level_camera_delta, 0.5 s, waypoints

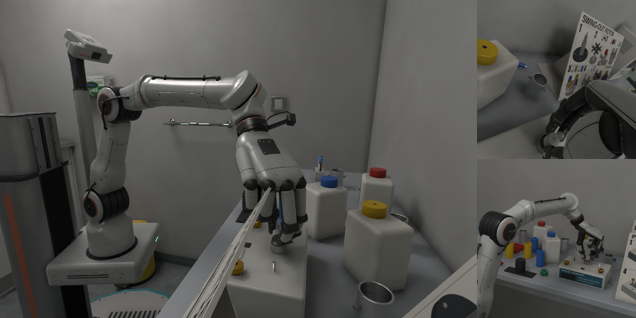R 76 249 447, 0 100 1, 34 1 -94, 16, tips 22 48 176, 34 86 178, 9 85 177, -15 61 79, -31 60 72. Base. Camera 1224, 0 23 97, 100 0 0

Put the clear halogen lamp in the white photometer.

R500505500500500500484t501508498i498496499m500496498r500500499l501499500 B500500500
